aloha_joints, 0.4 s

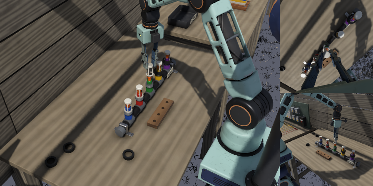R joints 12 29 -15 93 9 59 -1, 505 -203 205, 0 0 -100, -48 -88 0, 28. Torso joints 416. Base. Camera -74 765 1004, 41 -63 -65, -84 -54 -1
[0.206, 0.508, -0.270, 1.632, 0.155, 1.023, -0.025, 0.20, 0.416, 0.000, 0.000, 0.000]

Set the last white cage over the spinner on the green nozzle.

[0.209, 0.519, -0.268, 1.638, 0.158, 1.005, -0.029, 0.18, 0.416, 0.000, 0.000, 0.000]
